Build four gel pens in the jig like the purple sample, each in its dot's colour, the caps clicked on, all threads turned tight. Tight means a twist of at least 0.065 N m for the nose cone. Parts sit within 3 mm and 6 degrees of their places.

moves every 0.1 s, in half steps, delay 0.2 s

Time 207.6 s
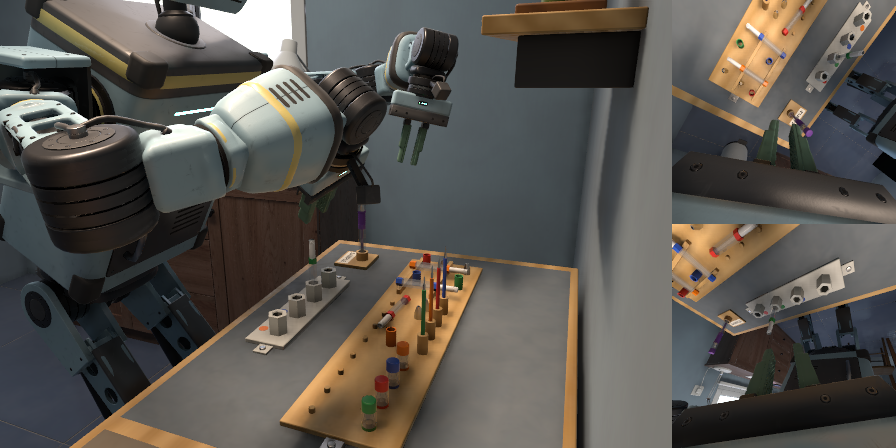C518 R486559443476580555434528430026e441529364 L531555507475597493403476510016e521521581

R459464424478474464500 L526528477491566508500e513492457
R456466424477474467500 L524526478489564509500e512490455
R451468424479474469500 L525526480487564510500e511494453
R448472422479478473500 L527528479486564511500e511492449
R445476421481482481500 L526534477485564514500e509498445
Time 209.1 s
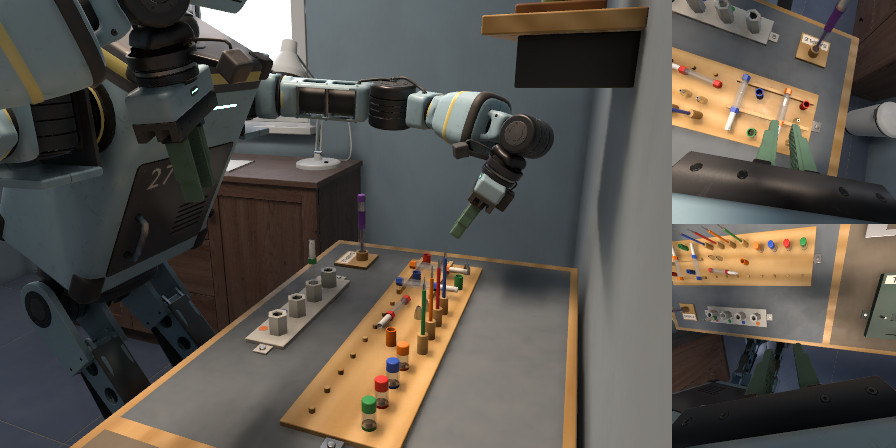C518 R457540398510597522484523404026e391517349 L553587489452585522537497593016e526529532

L503522501
L500508500
hold
hold
L502510499
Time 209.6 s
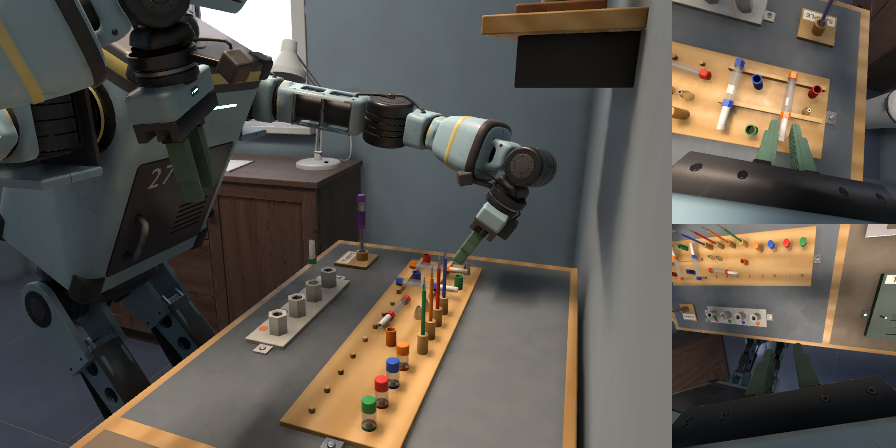C518 R457540398510597522484523404026e391517349 L554598488452585522542500591016e524535525

L503520501
L501526502
L501526502
L500522500
L499514498
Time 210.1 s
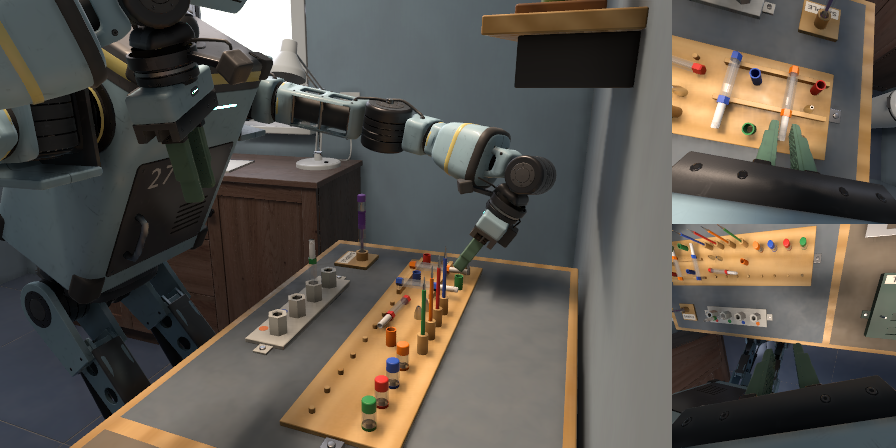C518 R457540398509597522484523404026e391517349 L555602488452585522542500591016e523537523

L500506500
hold
hold
L500500500500500500484
hold
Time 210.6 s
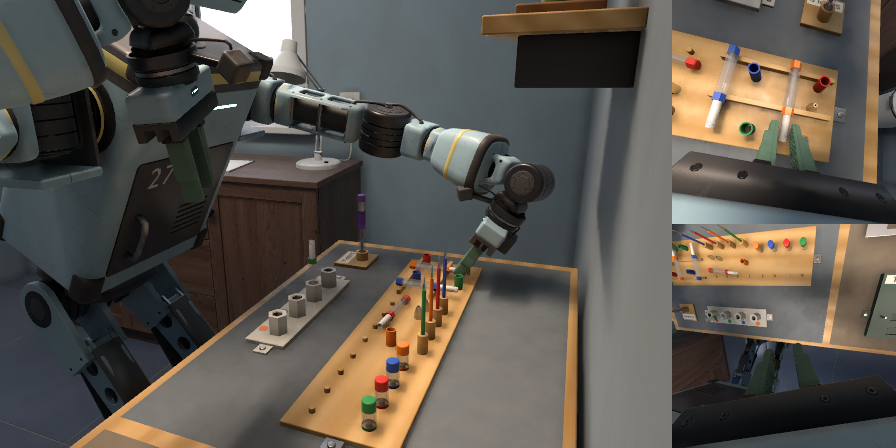C518 R457540398510597522484523404026e391517349 L555605488452585522542500591016e522539521

hold
hold
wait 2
L499478498502498499500
L496456498502494499500
L483438492511478498500e516462535
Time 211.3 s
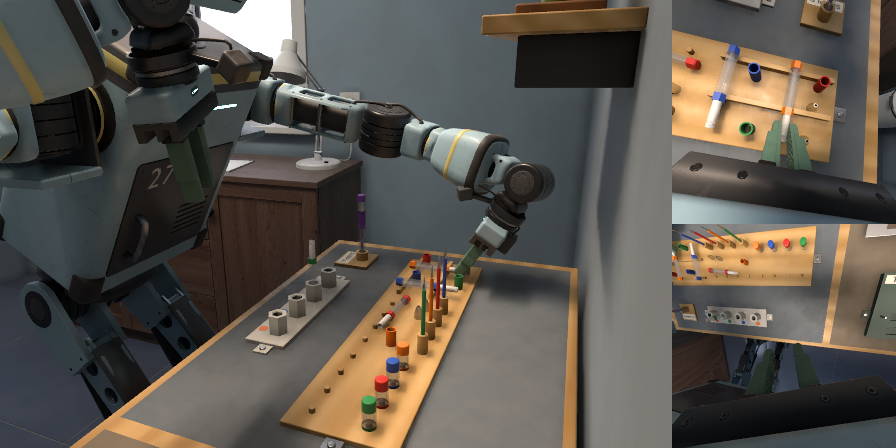C518 R457540398509597522484523404026e391517349 L554604488452585522542500591009e522539521

L469432484520460497500
L460438477524448497500
L454450474528442497500
L453460473532440499500
L453466473532440499500e505482511
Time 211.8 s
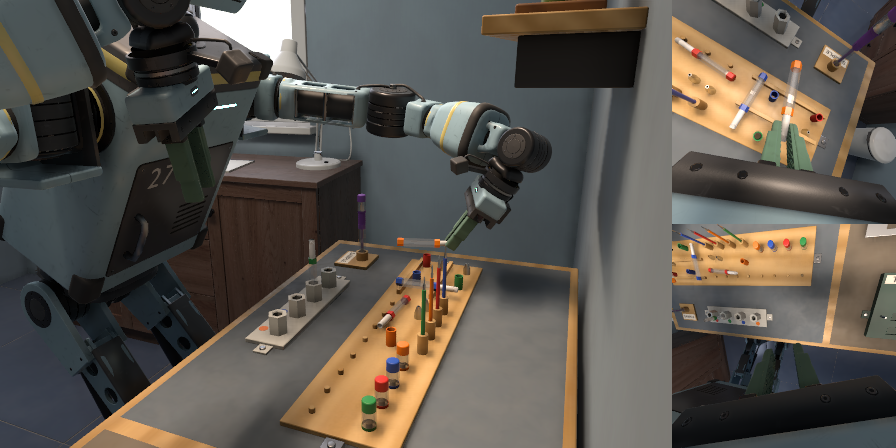C518 R457540398510597522484523404026e391517349 L547588484448583519510484598009e526531530

L454470474535440500500
L457474475535440500500
L457478475536440501500
L457480475537442503500e500488504
L457480475539442502500
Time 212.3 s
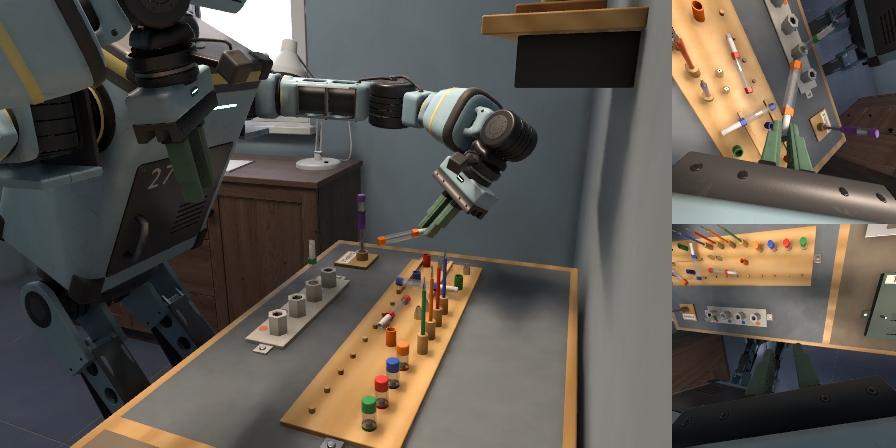C518 R457540398509597522484523404026e391517349 L534580477440579513457454578009e527527534

L457482475539444502500
L457484475541444506500
L459484476543444504500e501488497
L458486474543446504500e501482497
L457486475544446506500e501488495
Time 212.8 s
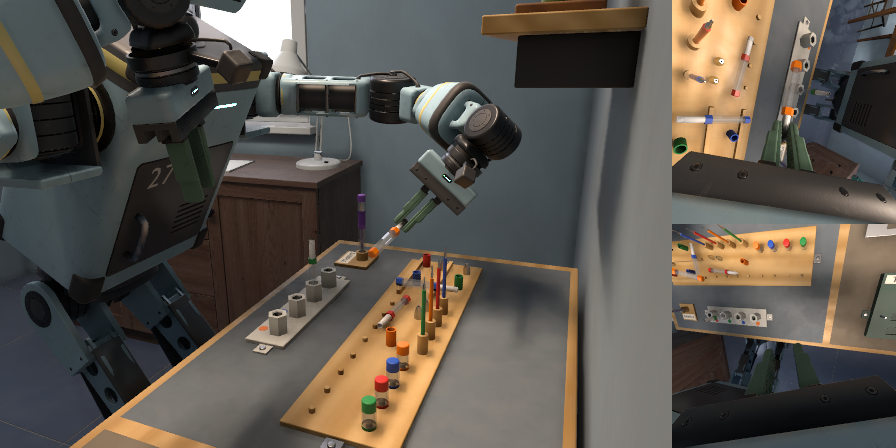C518 R457540398509597522484523404026e391517349 L522575470432573507430433524009e527524535

L457488475545448508500e498486497
L457488475545448508500
L457490475547450509500
L456488473548450510500
L453488473548452510500e499508498
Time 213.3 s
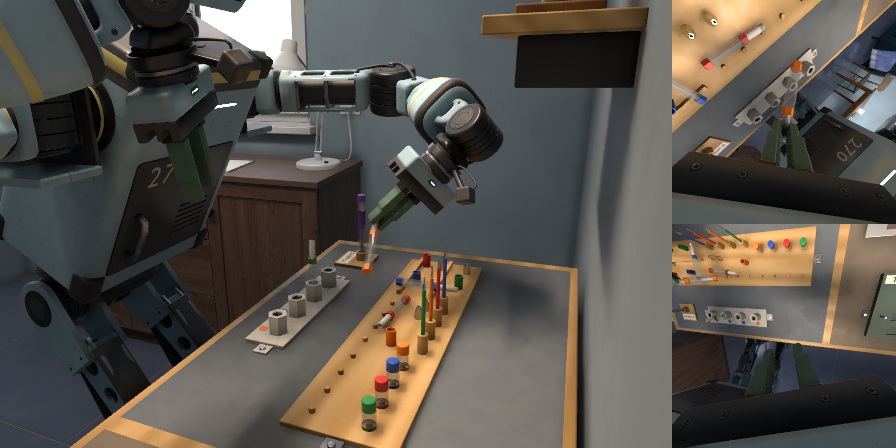C518 R457540398510597522484523404026e391517349 L510571463426567502438433460009e527520534

L451490474548452510500e501526497
L450492472549452512500e500532496
L448490468549454512500e498528492
L442494467551456514500e497524483
L439494465551458514500e495524484
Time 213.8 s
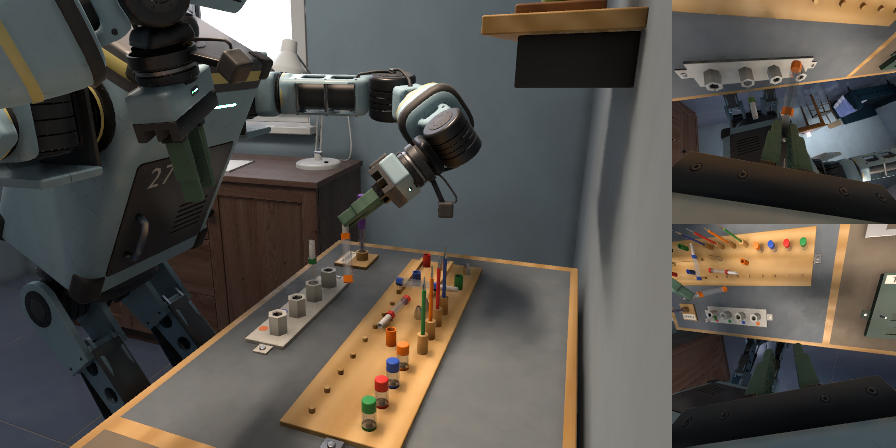C518 R457540398510597522484523404026e391517349 L497568455420560497474460412009e527523532

L431496460548462513500e493522476
L427502458540470511500e490526469
L425510457523482507500e487526463
L433522463
L460528477500498500500
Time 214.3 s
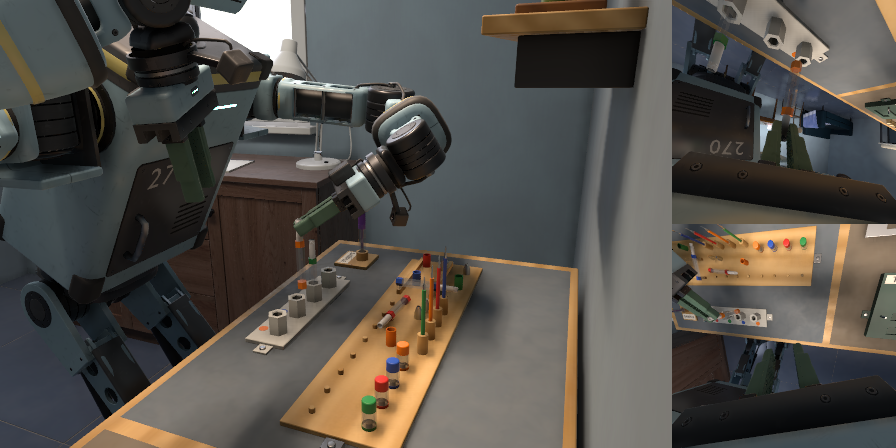C518 R457540398509597522484523404026e391517349 L478568444416553493508500400009e525530526

L485532491
L499520498
L500508500
hold
hold
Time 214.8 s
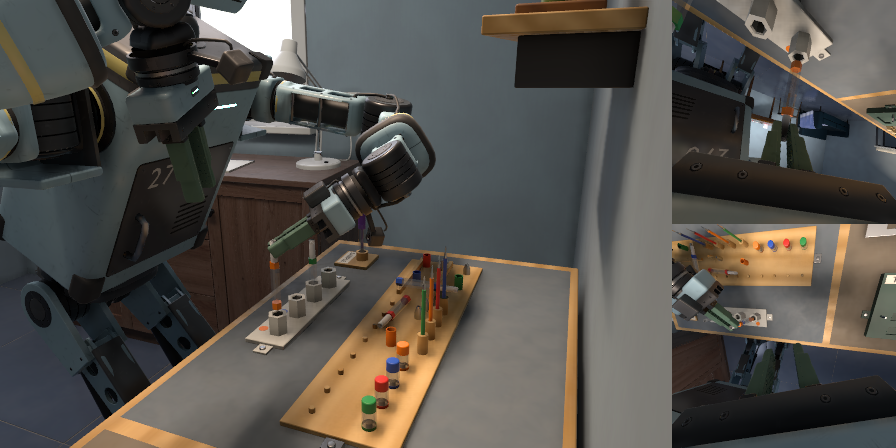C518 R457540398509597522484523404026e391517349 L471574440415553492510501400009e522535521

hold
L502504499
L500510500
L500512500
L500510500
L500510500
